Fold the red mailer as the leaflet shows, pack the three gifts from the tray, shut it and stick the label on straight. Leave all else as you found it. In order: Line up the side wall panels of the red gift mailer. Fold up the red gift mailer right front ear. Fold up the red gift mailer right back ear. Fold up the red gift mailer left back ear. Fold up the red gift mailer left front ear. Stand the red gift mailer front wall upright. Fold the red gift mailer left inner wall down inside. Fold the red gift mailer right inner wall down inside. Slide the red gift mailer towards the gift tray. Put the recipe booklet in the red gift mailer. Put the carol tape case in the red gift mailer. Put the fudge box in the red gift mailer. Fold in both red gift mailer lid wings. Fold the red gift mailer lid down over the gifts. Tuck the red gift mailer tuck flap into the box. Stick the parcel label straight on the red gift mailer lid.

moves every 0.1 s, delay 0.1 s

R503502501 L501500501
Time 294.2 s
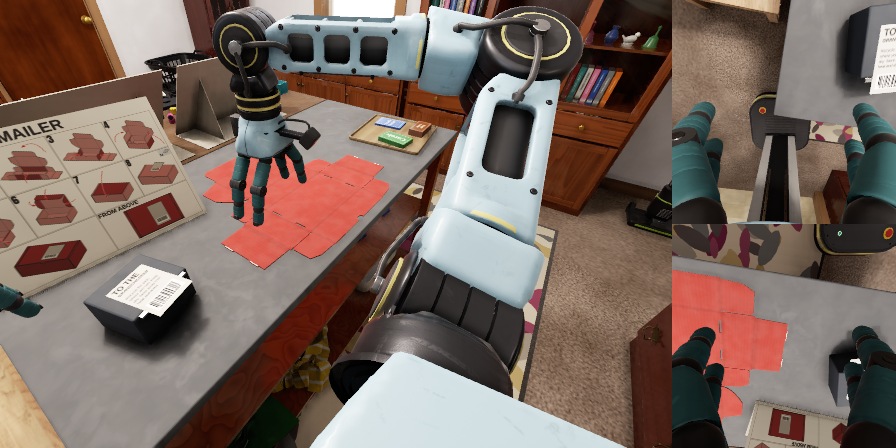C540 R474572357501600500457500410112t519434631i519566631m481566631r481434631e550523345 L410566284500600500543500590112t519566631i519434631m481434631r481566631e419524214 E436541

E509501
E531504
E563508
E597512
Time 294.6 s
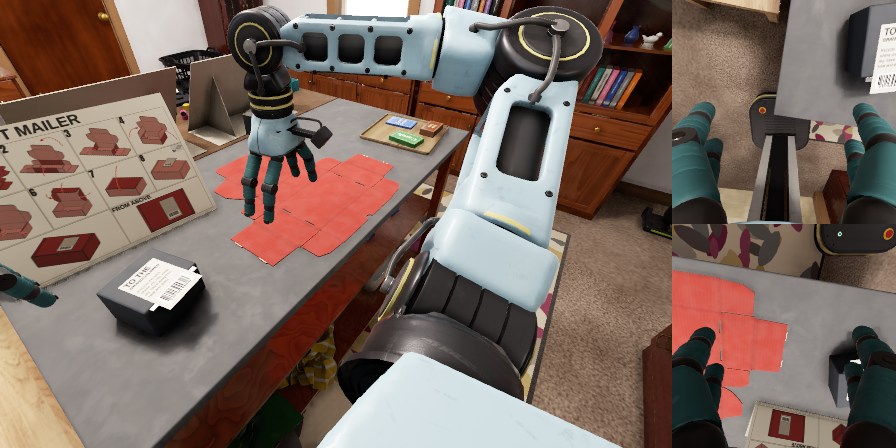C540 R481572359501600500452500412112t519434631i519566631m481566631r481434631e557523342 L413566289500600500549500587112t519566631i519434631m481434631r481566631e418524218 E439541

L501500502 E625515
E643517
E648518
E641517
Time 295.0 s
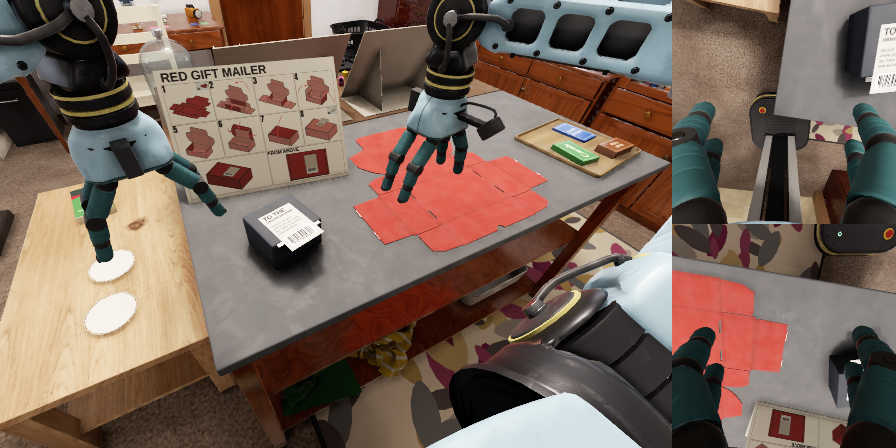C544 R546571352501600500415500447112t519434631i519566631m481566631r481434631e604522300 L453565325500600500585500553112t519566631i519434631m481434631r481566631e423523260 E469545

E621515
E590511
E554506
hold
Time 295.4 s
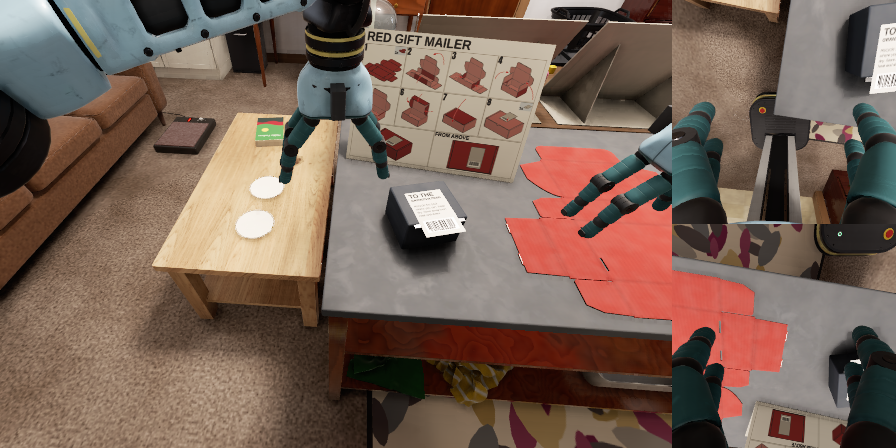C548 R599569317500600500400500493112t519434631i519566631m481566631r481434631e625521243 L503564336500600500600500506112t519566631i519434631m481434631r481566631e446522294 E497548

hold
hold
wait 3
R502500498
R502494498e494484503 L502494500e483494500
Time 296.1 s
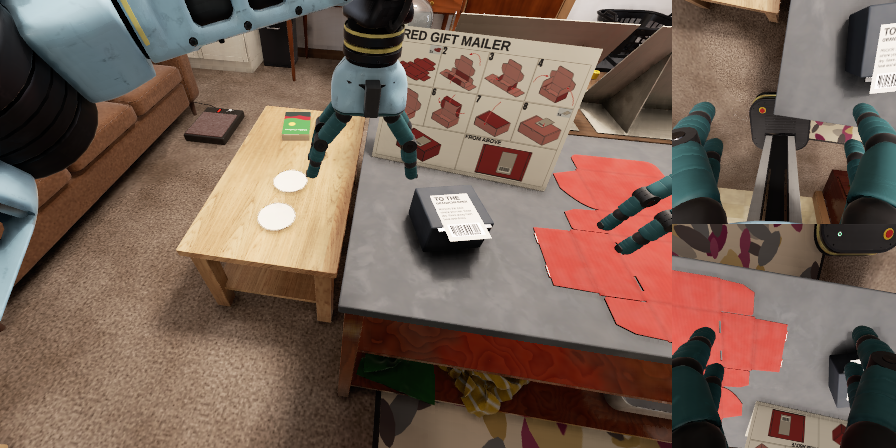C549 R603569311500600500400500499112t519434631i519566631m481566631r481434631e625521236 L509563336500600500600500500112t519566631i519434631m481434631r481566631e450522297 E500549

R502486498e494475503 L502486500e483486500
R502478498e494468503 L502477500e483478500
R502476498e495465503 L502475500e483475501
R503479498e495467504 L502478500e483476501
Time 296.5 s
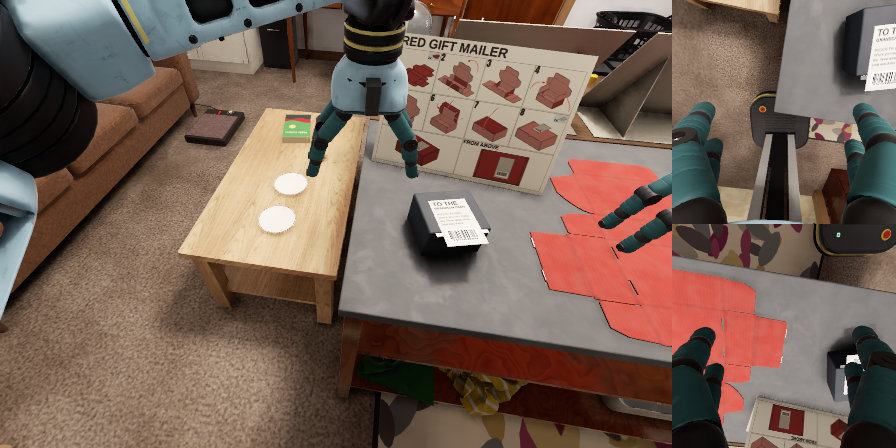C549 R603568311500600500400500499112t519434631i519566631m481566631r481434631e625521236 L509563336500600500600500500112t519566631i519434631m481434631r481566631e450522297 E500549

R503487498e495475504 L502487501
hold
hold
hold
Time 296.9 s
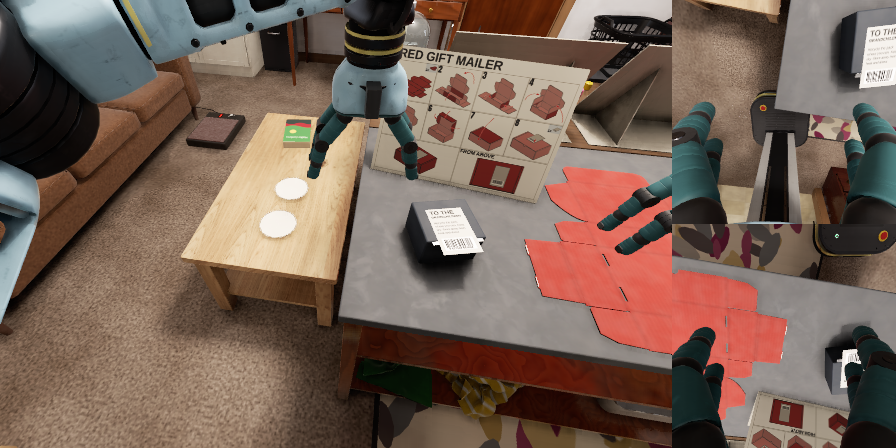C549 R603569311500600499400500499112t519434631i519566631m481566631r481434631e625520236 L509564336500600500600500500112t519566631i519434631m481434631r481566631e450522297 E500549

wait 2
B500498500
B499492499
B497485497
B496478496
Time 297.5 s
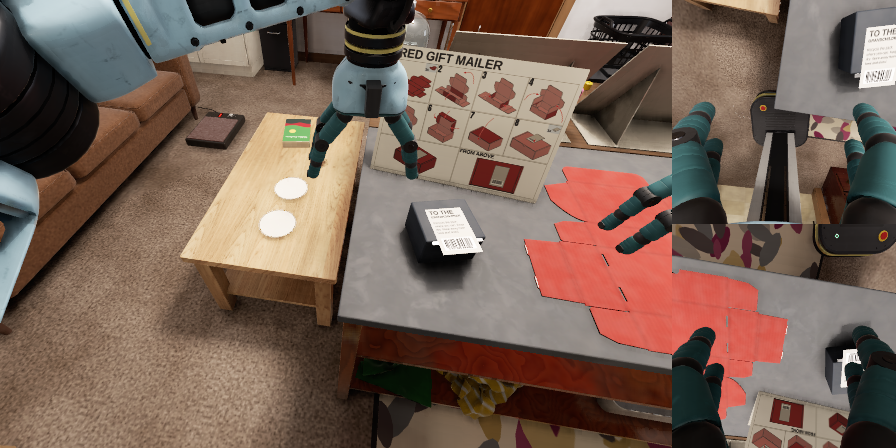C549 R604569311501600499400501499112t519434631i519566631m481566631r481434631e626520236 L510564336500600500600500500112t519566631i519434631m481434631r481566631e451521297 E500549

L505499499 B495472495
B495465494
B494459493
B493454493
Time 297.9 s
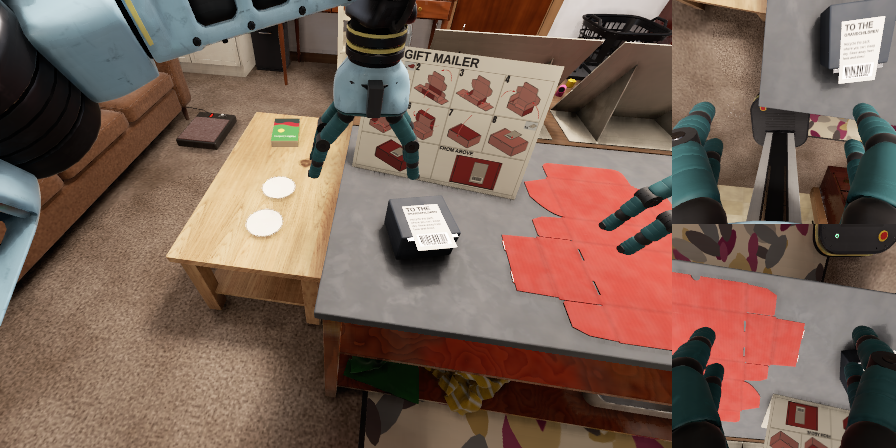C549 R604569311500600500400500499112t519434631i519566631m481566631r481434631e626521236 L510563336500600500600500500112t519566631i519434631m481434631r481566631e451521297 E500549

B491449492
B491444491
B490440490
B490437489
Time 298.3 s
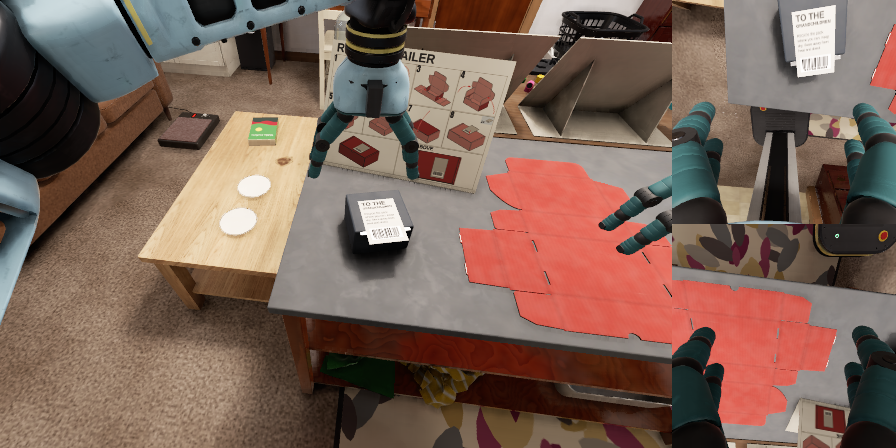C549 R604569311500600499400500499112t519434631i519566631m481566631r481434631e626521236 L510563336500600500600500500112t519566631i519434631m481434631r481566631e451521297 E500549

B489435489
B489432490
B489428491
B488428487
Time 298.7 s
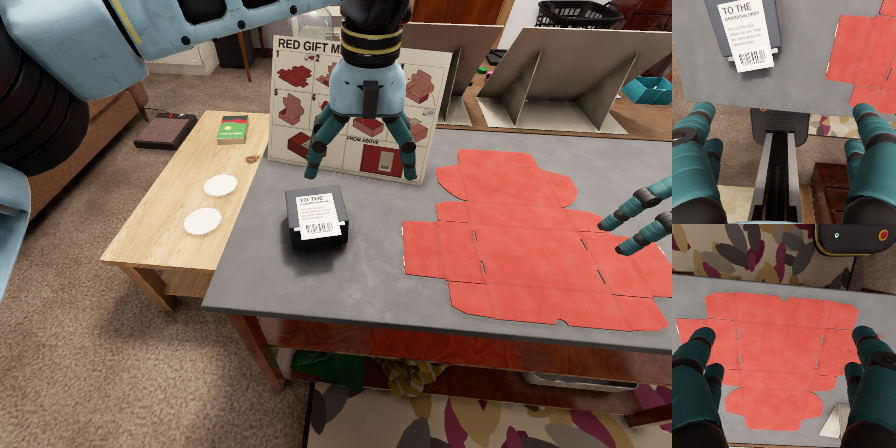C549 R601571309499600499400499499112t519434631i519566631m481566631r481434631e620520232 L507564335499600500600501500112t519566631i519434631m481434631r481566631e442521294 E500549

B488431488
B489434488
B489435489
B489437489
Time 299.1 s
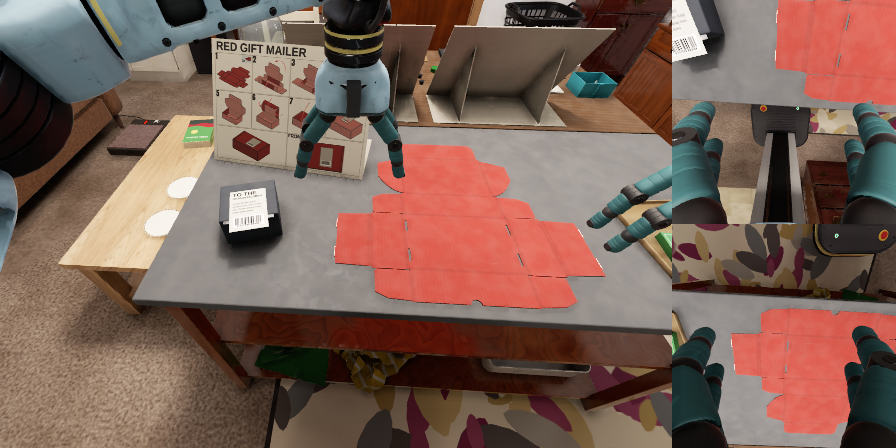C549 R598570311500600499400500499112t519434631i519566631m481566631r481434631e618519237 L504564337500600500600500500112t519566631i519434631m481434631r481566631e439522297 E500549

R500500496 B490439490
L498500497 B490443490
B491447491
B492452492
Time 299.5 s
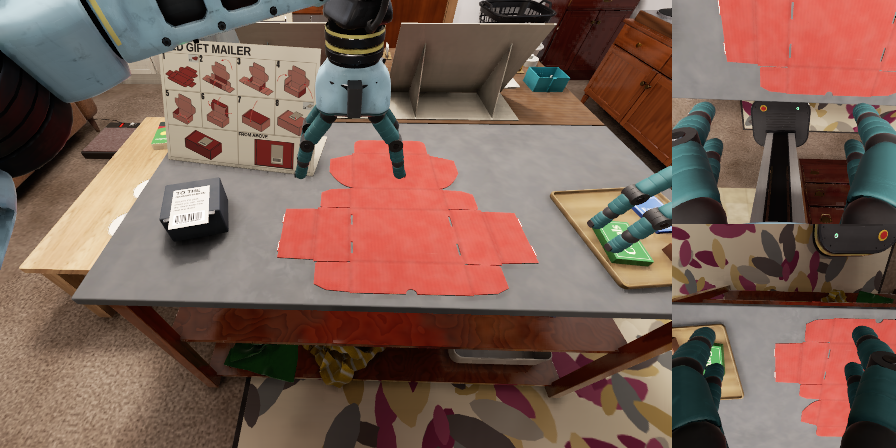C549 R598570311500600500400500499112t519434631i519566631m481566631r481434631e617519237 L504564336500600500600500500112t519566631i519434631m481434631r481566631e438522298 E500549

B493457493
B494462494
B495468494
R498500499 B496474495
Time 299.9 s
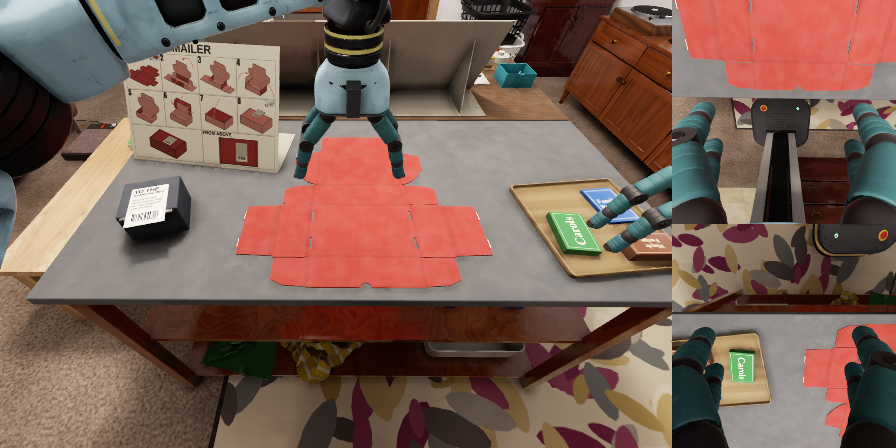C549 R598570311500600500400500499112t519434631i519566631m481566631r481434631e617519237 L504564336500600500600500500112t519566631i519434631m481434631r481566631e438522297 E500549

B497481497
B499488499
hold
hold
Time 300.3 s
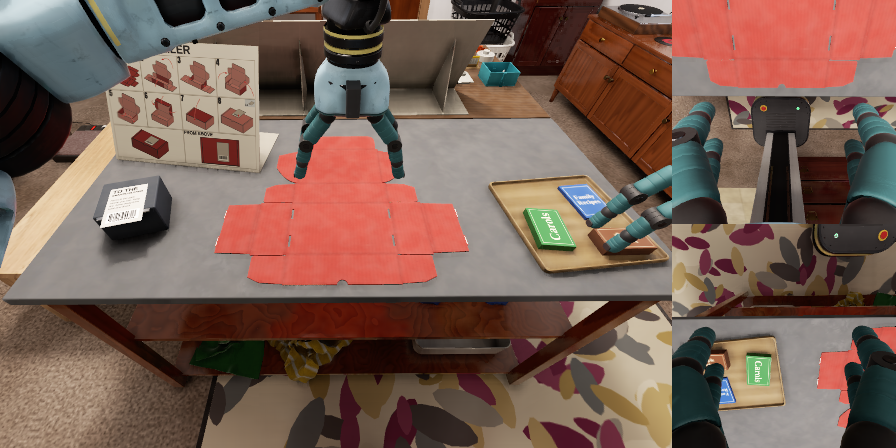C549 R597570311500600500400500499112t519434631i519566631m481566631r481434631e617519237 L503564337500600500600500500112t519566631i519434631m481434631r481566631e438522297 E500549

hold
hold
hold
hold
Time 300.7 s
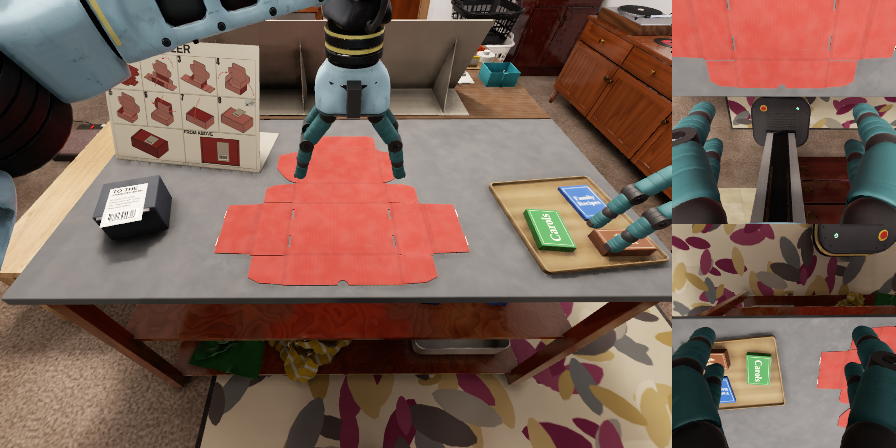C549 R598570311500600500400500499112t519434631i519566631m481566631r481434631e618519237 L504564336500600500600500500112t519566631i519434631m481434631r481566631e439522297 E500549

hold
hold
hold
L502502497499500498500
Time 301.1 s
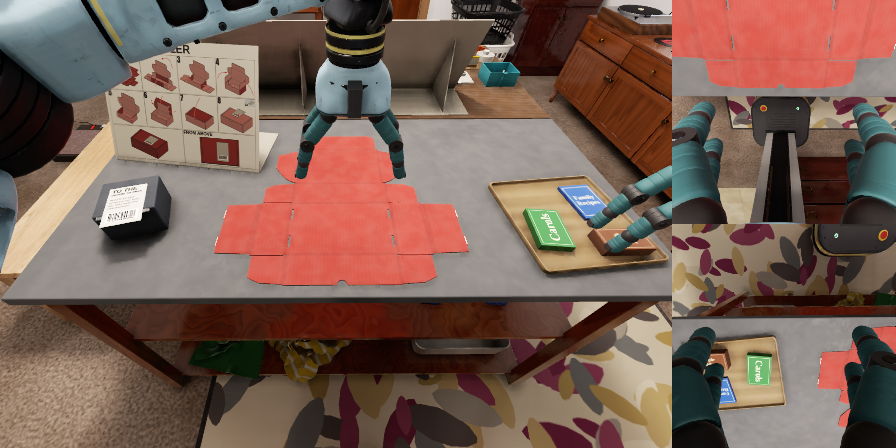C549 R598570311500600500400500499112t519434631i519566631m481566631r481434631e618519237 L504564336500600500600500500112t519566631i519434631m481434631r481566631e439522297 E500549

L509504494497500493500
L520506490493500486500e498506503
L532507486489500478500e495509503
L544504481484498469500e493513505
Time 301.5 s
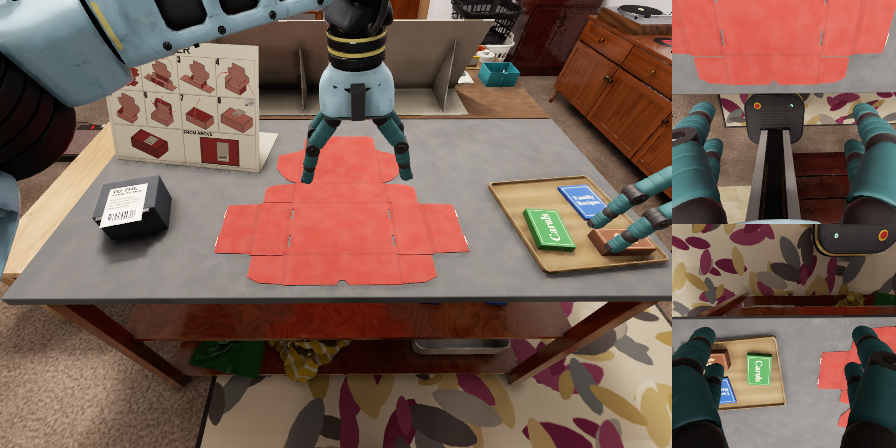C549 R598570311500600500400500499112t519434631i519566631m481566631r481434631e618519237 L507565335507600497600493500112t519566631i519434631m481434631r481566631e438524298 E500549

L554496477480495460500e488519507
L560483478475490453500e485524508
L560467484469484448500e483528508
L554450497463476444500e480533508
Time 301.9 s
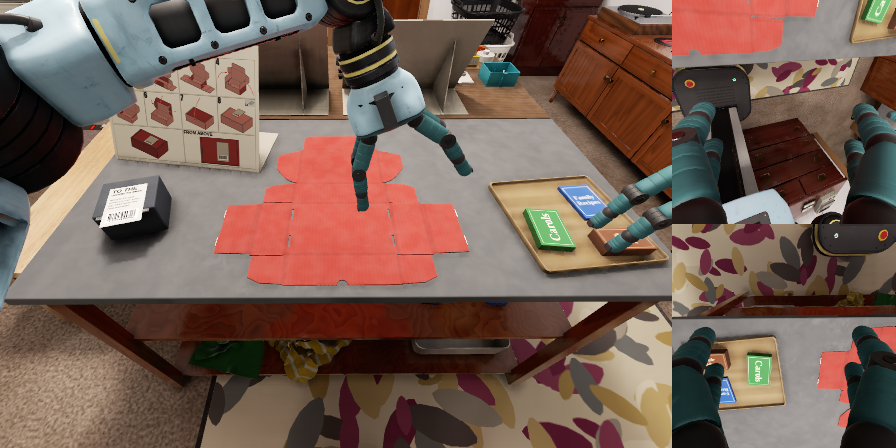C549 R598570311500600500400500499112t519434631i519566631m481566631r481434631e618519237 L526564328547586478588454511112t519566631i519434631m481434631r481566631e435529300 E500549

L542437518457468443500e477537506
L522434545451460444500e476541505
L499443574444453449500e476543502
L473468598437448455500e475546499
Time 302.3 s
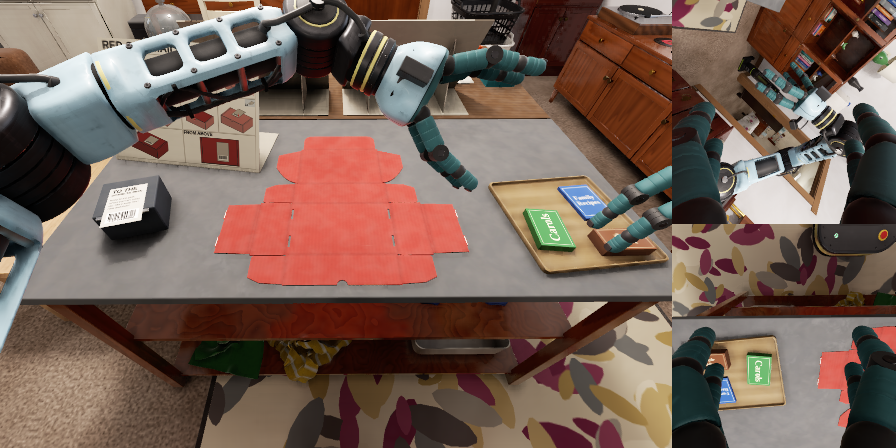C549 R598570311500600500400500499112t519434631i519566631m481566631r481434631e618519237 L544543331594525476535430562112t519566631i519434631m481434631r481566631e429540302 E500549

L451504611430446464500e475547496
L432546611426445473500
L420575597431447486500e476535491
L410582576444449500500e474519489
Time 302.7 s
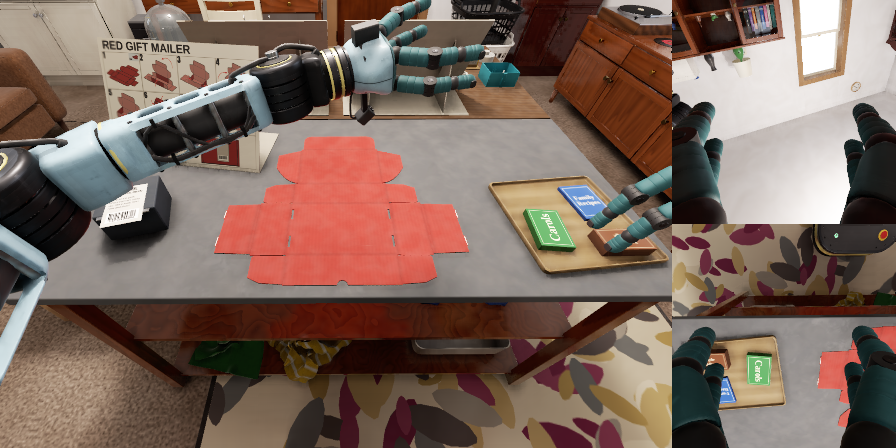C549 R598570311500600500400500499112t519434631i519566631m481566631r481434631e618519237 L531538368591485538462497592112t519566631i519434631m481434631r481566631e420555301 E500549

L405579552454455515500e476504490
L401573529460461524500e475495489
L400570508461468528500e477489490
L402566490462474529500e479490490
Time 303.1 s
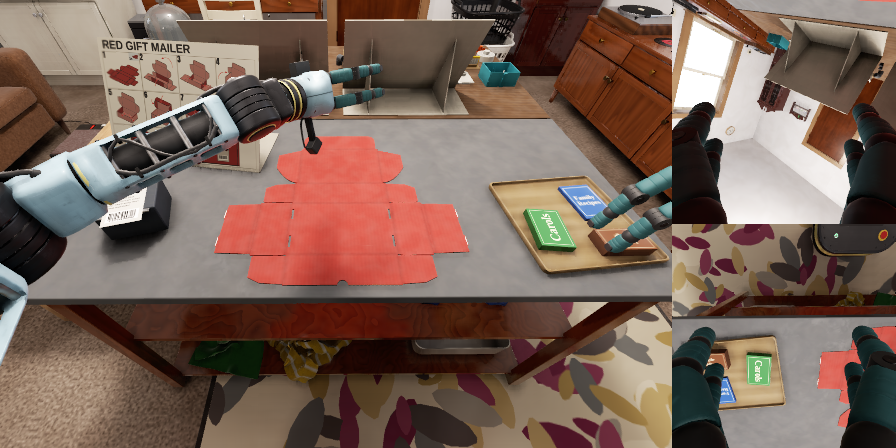C549 R598570311500600500400500499112t519434631i519566631m481566631r481434631e618519237 L499566391556527579419536546112t519566631i519434631m481434631r481566631e411560297 E500549

L409559476463480527500e481491490
L418550466464485525500e484492491
L430540461467490521500e487494492
L443530460470493518500
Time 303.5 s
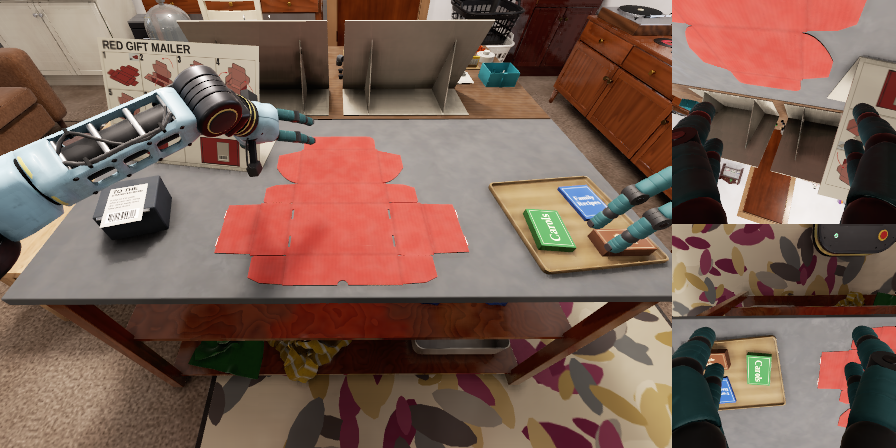C549 R598570311500600500400500499112t519434631i519566631m481566631r481434631e618519237 L467588385520571567402519509112t519566631i519434631m481434631r481566631e403558293 E500549

L456521464475496514500
L468514471481497510500
L479508480487498506500
hold
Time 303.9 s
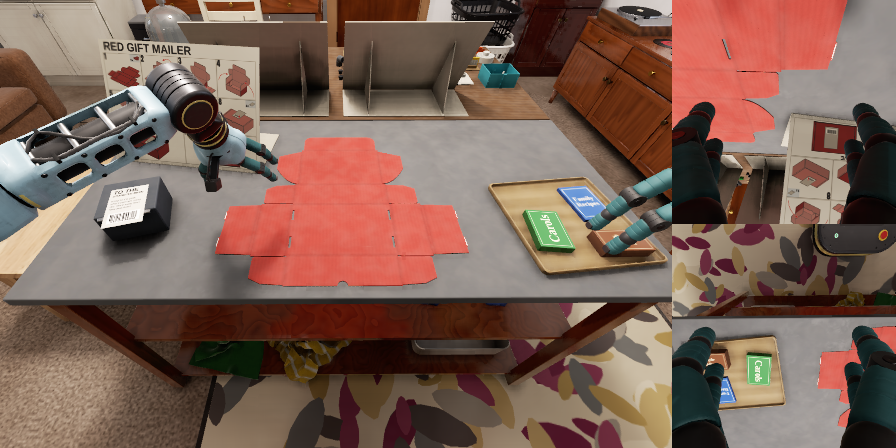C549 R598571311500600500400500499112t519434631i519566631m481566631r481434631e619519237 L449598373503590543400503500112t519566631i519434631m481434631r481566631e399558290 E500549

hold
L499501498499500501500
hold
hold
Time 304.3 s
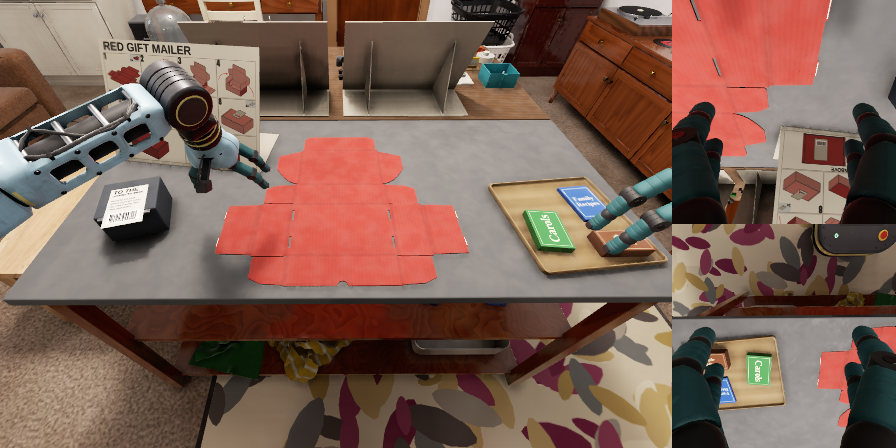C549 R598571311500600500400500499112t519434631i519566631m481566631r481434631e619519237 L447599370500593538400500499112t519566631i519434631m481434631r481566631e399557290 E500549

hold
hold
L499501499
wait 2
R499501499 L499501498
R496502501502498503500
R488504505504494510500e502506499
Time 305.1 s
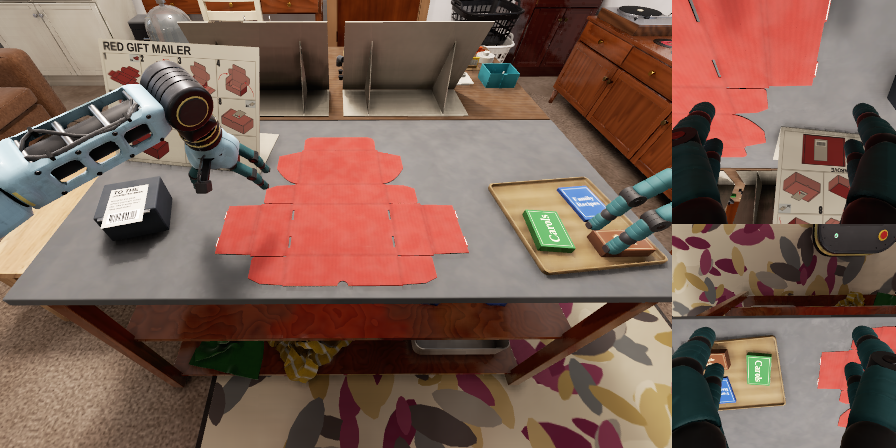C549 R598571311500600500400500499112t519434631i519566631m481566631r481434631e619519237 L447599370499593538400500499112t519566631i519434631m481434631r481566631e399557290 E500549

R477505511509489519500e504511498
R466503518515485527500e506515497
R456497526522482535500e510522496
R448487535531481542500e513529497
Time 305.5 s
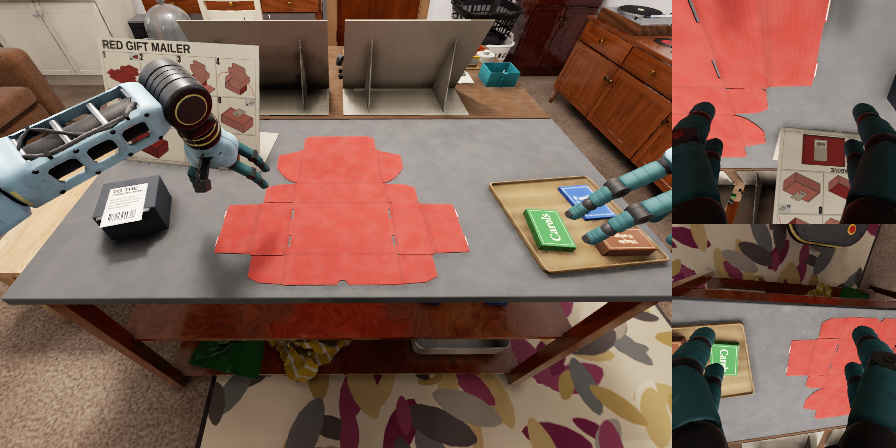C549 R589571316476597509404478485112t519434631i519566631m481566631r481434631e620522236 L447598370500593538400500499112t519566631i519434631m481434631r481566631e399557290 E500549

R446472544540483546500e514535499
R451455553548489548500e513539503
R464442560554499547500e512545506
R484437566555512545500e510548510
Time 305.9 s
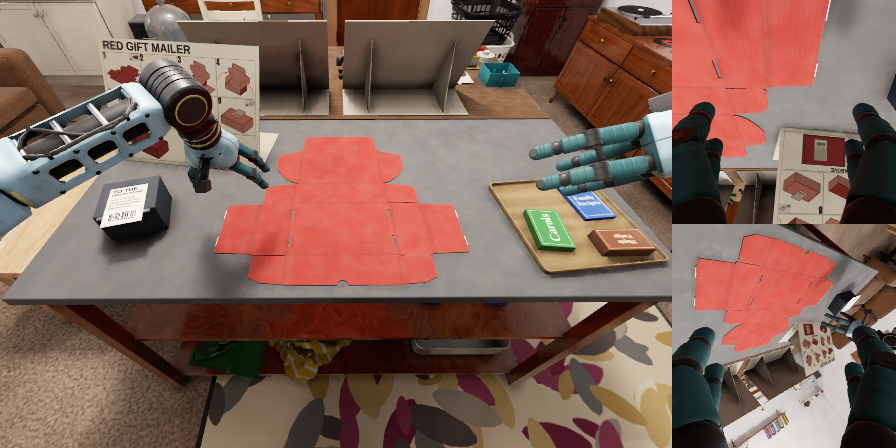C549 R570560332428559537431448449112t519434631i519566631m481566631r481434631e624533236 L447598370499593538400500499112t519566631i519434631m481434631r481566631e399557290 E500549

R506443571550525539500
R523462575539537532500
R530492576523544521500e499546533
R525530572503545510500e493541539
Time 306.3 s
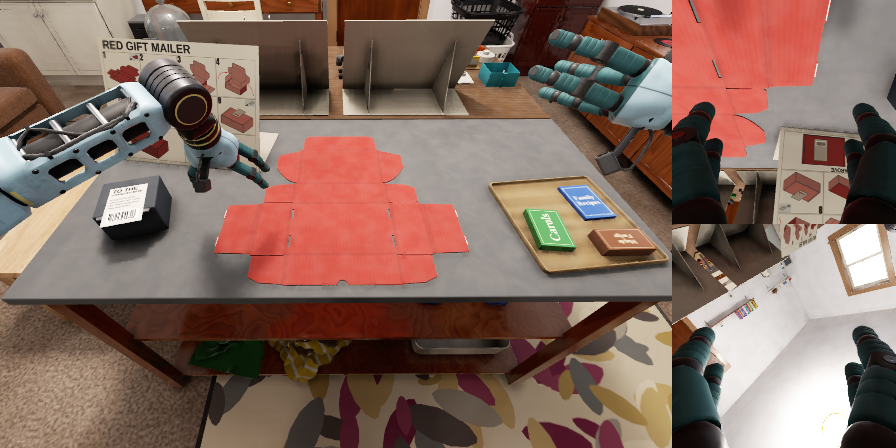C549 R572540358433494574437452439112t519434631i519566631m481566631r481434631e627549242 L447598370499593538400500499112t519566631i519434631m481434631r481566631e398557290 E500549

R507565562485538497500e489534544
R482592545469527486500e484528549
R463601527459514478500e480522551
R461595514455507477500e476513553
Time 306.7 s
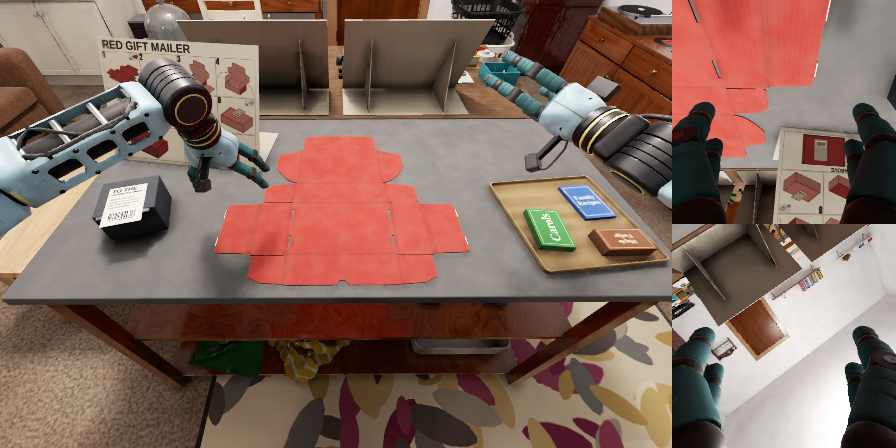C549 R575562379469510595417449478112t519434631i519566631m481566631r481434631e624562255 L447598370499593538400500499112t519566631i519434631m481434631r481566631e398557290 E500549

R468578506455503477500e473504553 L499500499
R476561498457500477500e470494553
R479545490460497477500e470487548
R481531483464494478500e470483543
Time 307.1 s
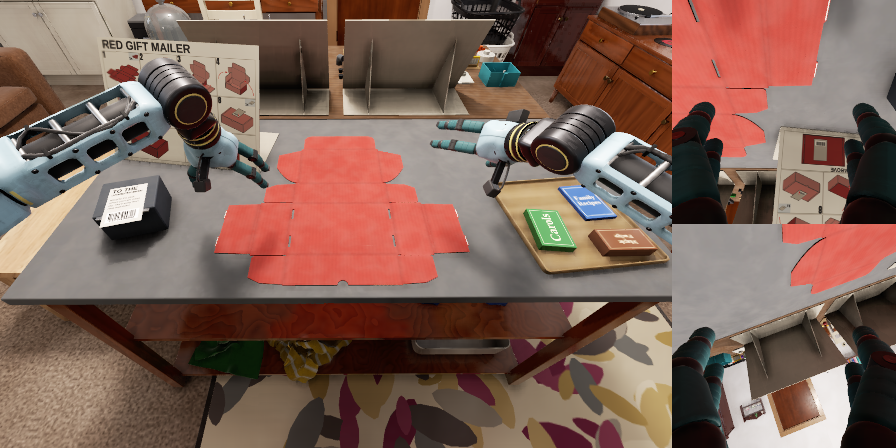C549 R565590381482563576405469503112t519434631i519566631m481566631r481434631e616565272 L447598370499593538400500499112t519566631i519434631m481434631r481566631e399557290 E500549

R484519479469493480500e473482535
R488510479474493483500e476482528
R492505481479494487500e479484523
R495501486485496490500
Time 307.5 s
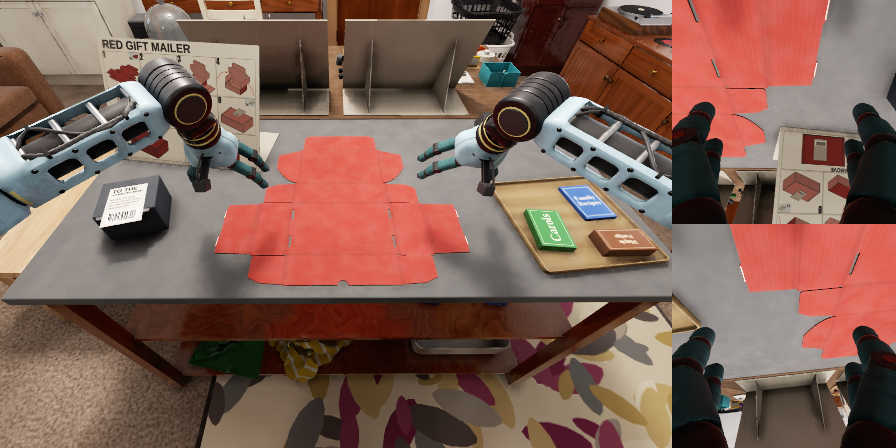C549 R560598374495588547400493501112t519434631i519566631m481566631r481434631e607560284 L447598369499593538400500499112t519566631i519434631m481434631r481566631e399557290 E500549

R498500491491498494500 L500501499
hold
hold
hold
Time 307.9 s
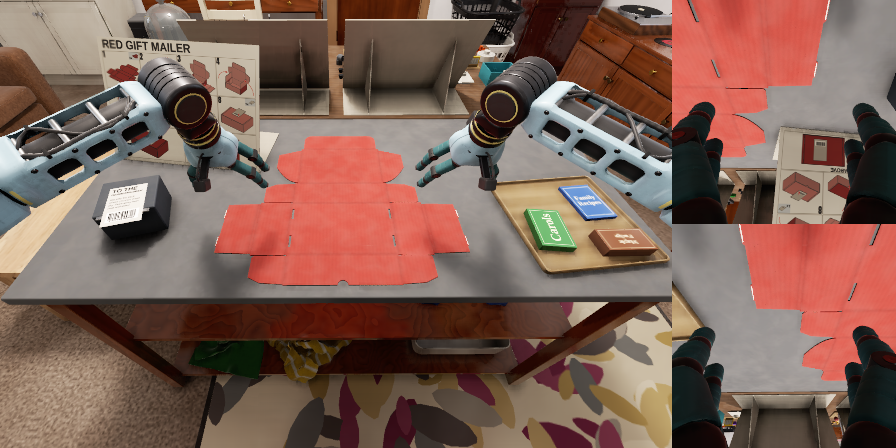C549 R559598371500593538400500499112t519434631i519566631m481566631r481434631e603557288 L447598369500593538400500499112t519566631i519434631m481434631r481566631e399557290 E500549

hold
hold
hold
R500501498
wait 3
R499513517t500508500i500492500m500492500r500508500 L499513517t500492500i500508500m500508500r500492500
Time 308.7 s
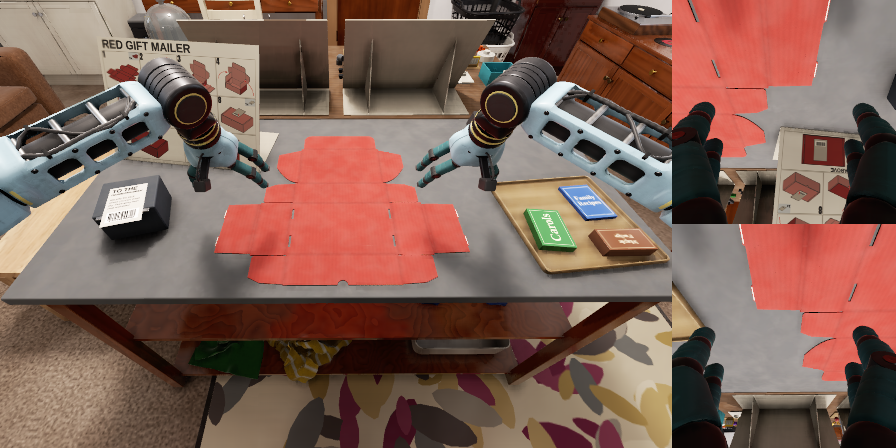C549 R559598371500593538400500499112t519434631i519566631m481566631r481434631e603557288 L447598370500593538400500499112t519566631i519434631m481434631r481566631e399557290 E500549

R499525535t500512500i500488500m500488500r500512500 L499525535t500488500i500512500m500512500r500488500
R499536547t500511500i500489500m500489500r500511500 L499536546t500489500i500512500m500512500r500489500
R499539545500500500500t500511500i500489500m500489500r500511500 L499539545t500489500i500511500m500511500r500489500
R499537532t500511500i500489500m500489500r500511500 L500538532t500489500i500511500m500511500r500489500
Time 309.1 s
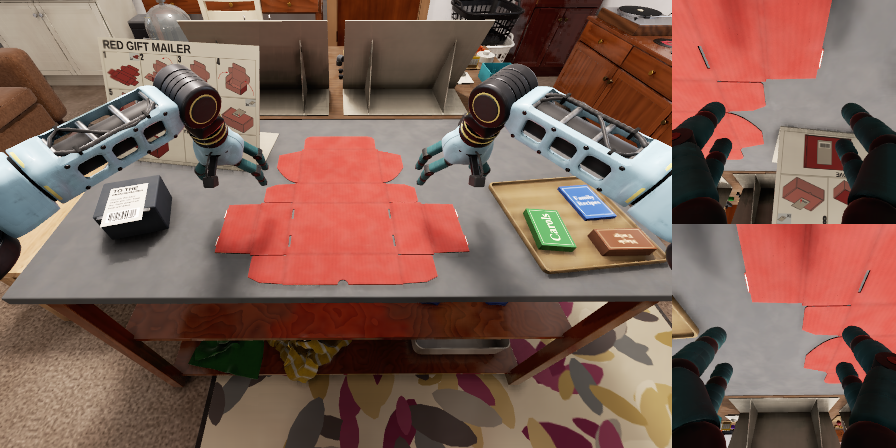C549 R558604380499593537400500499095t519445631i519556631m481556631r481444631e596559293 L446604379500593537400500499095t519555631i519444631m481444631r481556631e405559294 E500549

R500535519t500511500i500489500m500489500r500511500 L500535520t500489500i500511500m500511500r500489500
R500534511t500511500i500489500m500489500r500511500 L500534511t500489500i500511500m500511500r500489500
R500532508t500511500i500489500m500489500r500511500 L499532507t500489500i500511500m500511500r500489500
R500523505t500511500i500489500m500489500r500511500 L500524504t500489500i500511500m500511500r500489500
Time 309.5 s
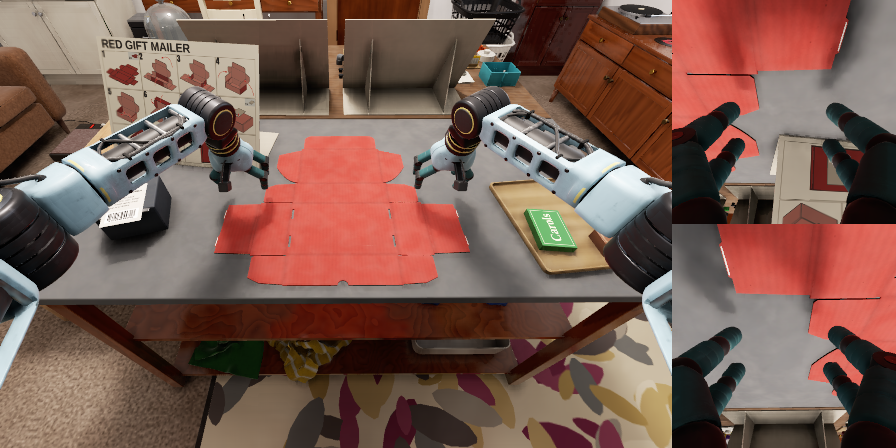C549 R558617389499593537400500499069t519458631i519544631m481544631r481456632e587564297 L446617388500593537400500499069t519542631i519457631m481457631r481544632e415564298 E500549

Rt500512500i500489500m500489500r500511500 Lt500488500i500511500m500511500r500489500
Rt500512500i500488500m500488500r500512500 Lt500488500i500512500m500512500r500488500
Rt500506500i500488500m500488500r500512500 Lt500494500i500512500m500512500r500488500
Rt500506499i500494499m500494499r500506499 L499500499t500494499i500506499m500506499r500494499
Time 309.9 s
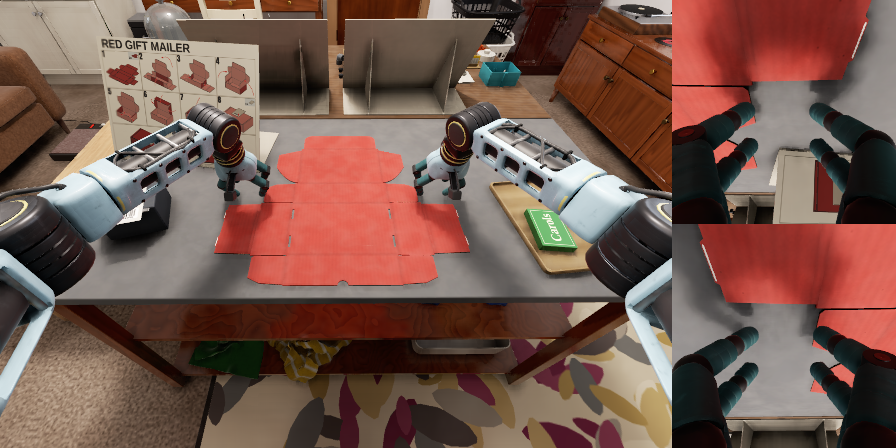C549 R558623391499593537400500499042t519473632i519531632m481531632r481469632e585566298 L446623389500593537400500499042t519527632i519469632m481469632r481531632e417566298 E500549

R500501499i500494499m500494499r500506499 Li500506499m500506499r500494499
Rt500507499i500491498m500491498r500509498 Lt500493498i500509497m500509497r500491497
Rt500501500i500499500m500499500r500501500 L500501499t500499500i500501500m500501500r500499500
Rt500507498i500489497m500489497r500511497 L500506498t500494498i500510497m500510497r500490497
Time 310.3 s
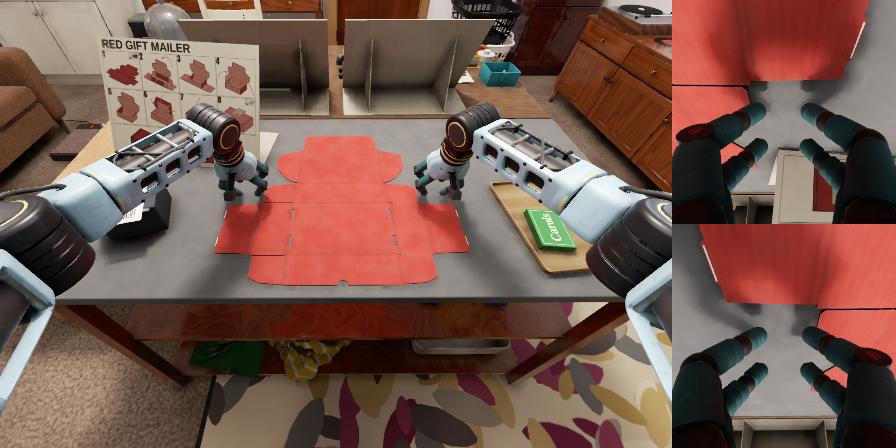C549 R558623391499593537400500499026t519479631i519522631m481522631r481478631e585566298 L446623390500593537400500499026t519521630i519479630m481479630r481522631e417566298 E500549

Rt500498501i500501501m500501501r500499501 L500511497t500502501i500498501m500498501r500501501
Ri500502501m500502501r500498501 L500513497i500498501m500498501e502501500
Rt500496501 L500512496
L499508493
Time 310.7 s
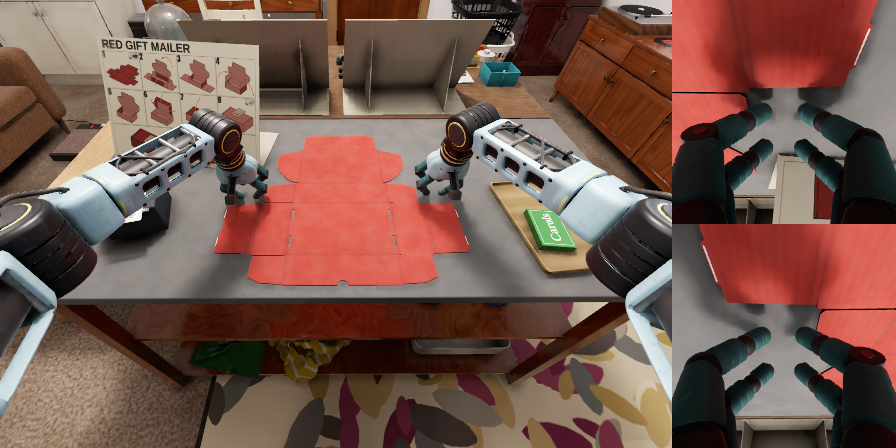C549 R558623391499593537400500499022t519480631i519519631m481519631r481482631e585566298 L446626389500593538400500499023t519520631i519481630m481481630r481519630e417567298 E500549

R500501498 L500504487
R499506499 L499504476
R498512499 L498504465
R498514498 L497504457
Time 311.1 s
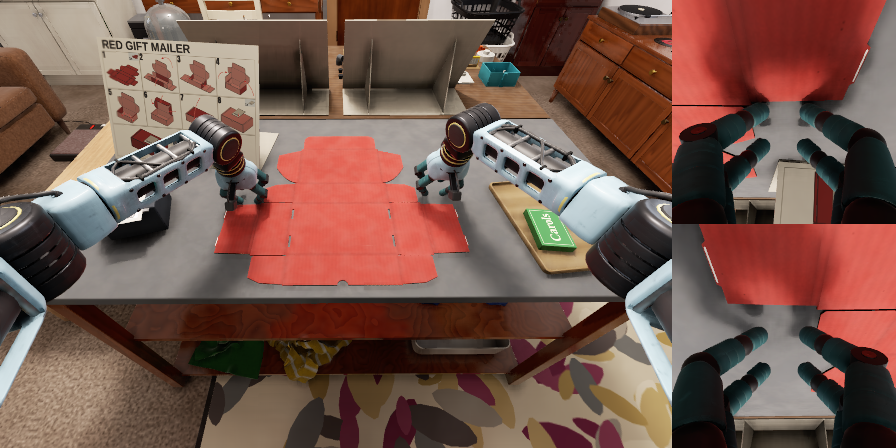C549 R558623391499593537400500499026t519479631i519521631m481521631r481479631e584567298 L446626386499592538400500499025t518521631i519480631m481479631r481520631e413567297 E500549

R499512496 L496504453i500498501
R500507493 L497504453
R500505487e511498496 L497504453e470496478
R500504476 L497505454
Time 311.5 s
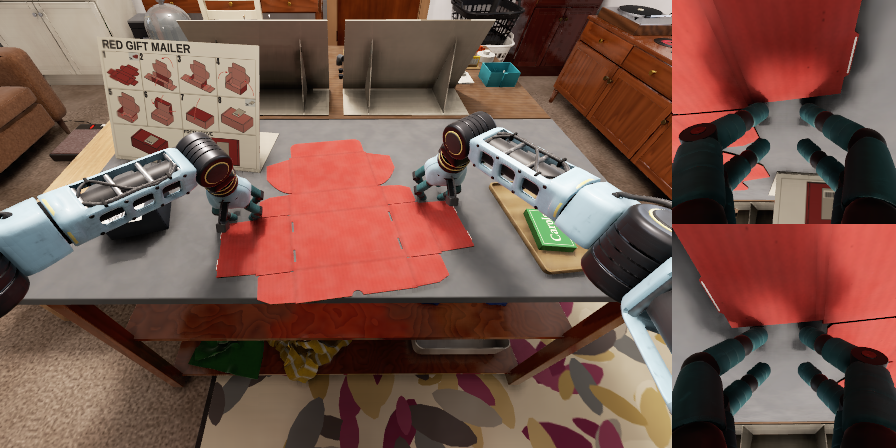C549 R558627390499593538400500499025t518479631i519520631m481521631r481479631e584568298 L445626372499592539400500499026t518521631i519479631m481479631r481520631e400568289 E500549

R499504464 L497505456
R499504456 L498505463t501501501
R498504453 L499505473
R498504453i500502501 L499505485
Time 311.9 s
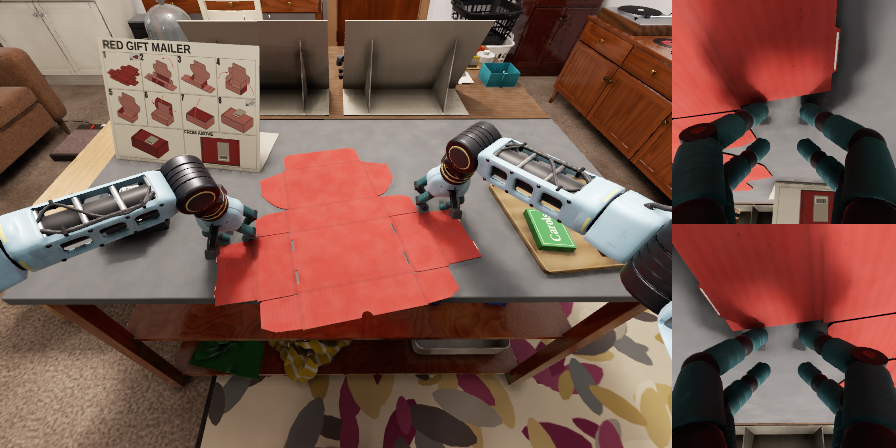C549 R558627381500592538400500499025t518479631i519520631m481521631r481479631e595568293 L445627357500592539400500499026t518521631i519479631m481479631r481520631e392567282 E500549

R497504453 L500505493499501500500i500499501
R498504453t501500501
R498505455
R498505463i500502501e516495485 Lt501502500
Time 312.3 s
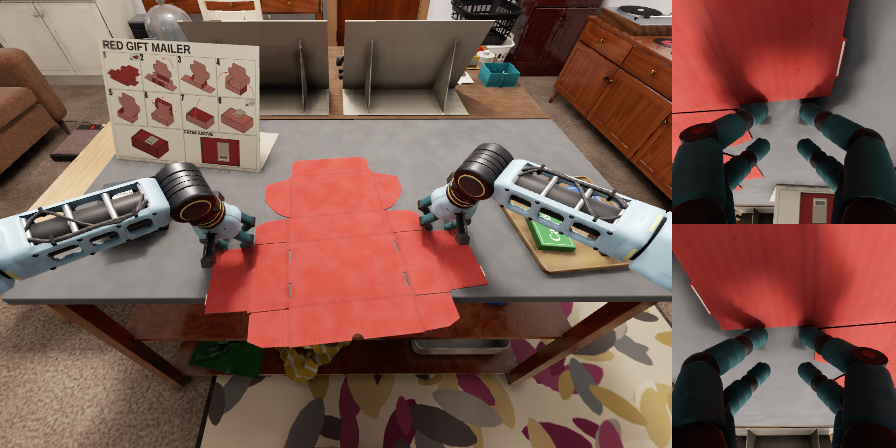C549 R557627365500592539400500499025t518479631i519520631m481521631r481479631e605568285 L444627354500592538400500499026t518521631i519479631m481479631r481520631e390567280 E500549

R498505473
R499505484t501499500i500502500
Rt501498500
Ri500503500
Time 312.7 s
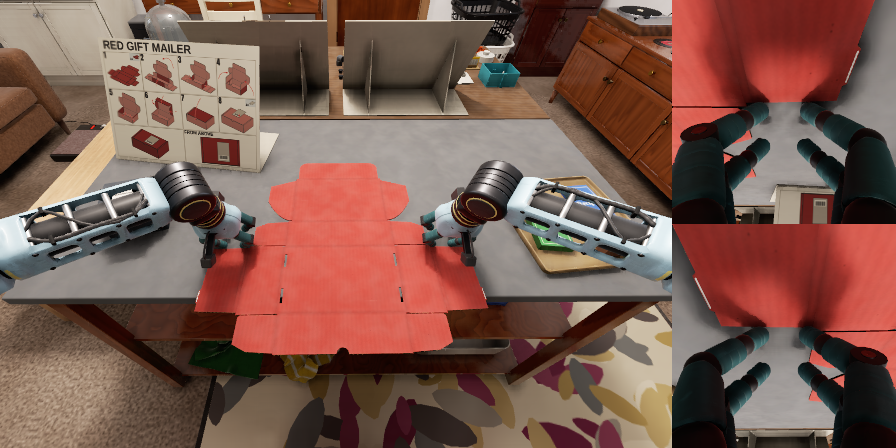C549 R556626355500592538400500499024t519480631i519520631m481521631r481479631e610567280 L445626354500593538400500500026t519521631i519479631m481479631r481520631e390567280 E500549

hold
Li500498500
R500501499t501491501i500509501m500506500r500494500 L500502497t500508500i500491500m500494500r500507500
R499483500499500503500t501483501i500517501m500512500r500488500 L507488493t500522500i500477499m500482500r500519500
R499464503499499508500t500481500i500519500 L516473486t500525499i500474499
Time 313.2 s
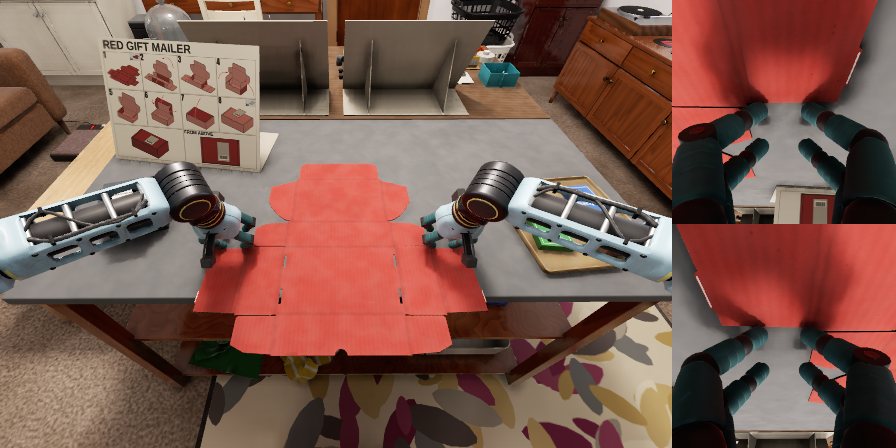C549 R557626355500593537400500499031t519476631i519523631m481524631r481476631e610567280 L445626354500593538400500499033t519525631i519476631m481476631r481524631e390567280 E500549

R499463510499497520500t500491500i500515500 L529472475501500500500t500514499r500512500
R499478516498495531500t499500500i500502500 L539484462t500501500i500495500
R499493521497494539500t499504500i500496500 L545497455501500500500t500496501i500503501
R499498524497494541500 L547502453501500500500t500496501i500506501e515503514
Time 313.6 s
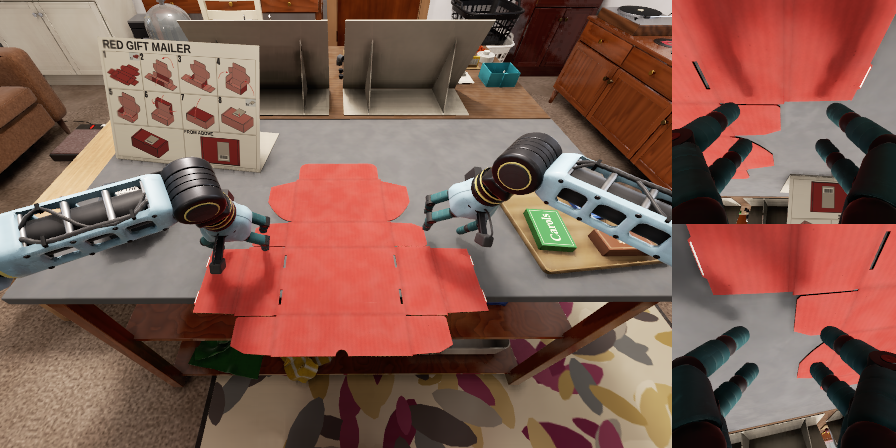C549 R555616358475591534403475496058t519464631i519538631m481532631r481468631e613564277 L455619345500592539400500499070t519542631i519456631m481462631r481538631e391565281 E500549

R499499525498494542500 L547503453
R498499525498495543500t500501500i500498500 L547502453501500500500
R498500525498495543500 L547502452501500500500
R497503525498495542500 L547502452
